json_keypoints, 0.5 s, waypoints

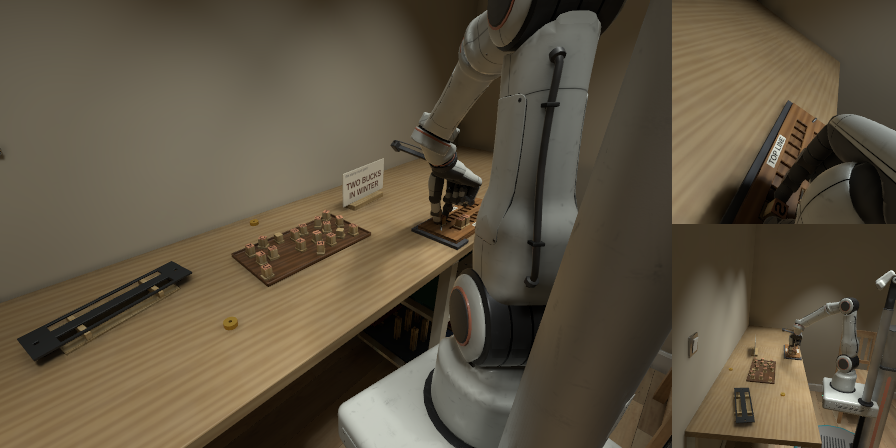R 463 -358 845, 4 0 -100, 16 -99 1, 7, tips 21 46 176, 22 86 178, 9 64 89, -14 61 80, -31 59 72. Base. Camera -101 355 1264, 75 -48 -46, -54 -84 -2
{"arm": {"points": [458.3, -357.5, 964.5, 461.3, -344.5, 844.5, 465.6, -371.6, 844.8], "thumb": [21.2, 46.3, 176.4], "index": [22.3, 85.7, 177.9], "middle": [9.4, 64.4, 89.0], "ring": [-14.1, 60.9, 79.6], "little": [-31.1, 59.5, 72.2]}, "base": [0.0, 0.0, 0.000]}

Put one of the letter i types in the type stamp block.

{"arm": {"points": [459.6, -356.1, 978.8, 462.2, -340.5, 858.7, 467.4, -372.9, 859.1], "thumb": [21.1, 41.3, 176.4], "index": [20.8, 91.3, 178.0], "middle": [8.5, 61.8, 102.1], "ring": [-14.0, 57.1, 90.8], "little": [-30.5, 57.6, 77.8]}, "base": [-0.1, 0.0, 0.000]}
